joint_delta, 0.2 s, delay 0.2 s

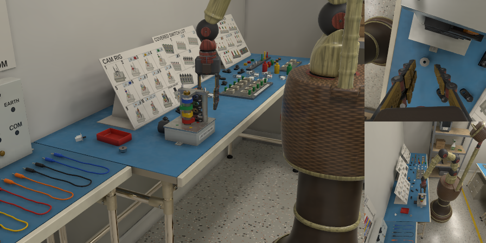R joints -14 9 44 102 1 25 -92, 465 112 92, -2 0 -100, 97 25 -1, 40. Torso joints 281. Base. Camera -111 1580 615, 40 -85 -35, -91 -42 -2

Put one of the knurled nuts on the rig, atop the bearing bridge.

R499517512492496474505500 B500500500
